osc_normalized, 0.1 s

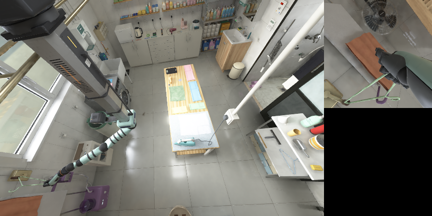R 774 503 1281, 99 -7 14, 9 98 -15, 0, tips 57 99 78, 23 55 73, 5 52 77, -12 52 74, -29 49 70. Base. Camera -491 548 2382, 9 -53 -84, -99 6 -14

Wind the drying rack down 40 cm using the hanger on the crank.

[0.000, -0.006, 0.012, 0.003, 0.003, -0.003, 1.00, 0.000, 0.000, 0.000, 0.000, 0.000, 0.000, 0.000, 0.000, 0.000, 0.000, 0.000, 0.000, 0.000, 0.000, 0.000, 0.000, 0.000, 0.000]
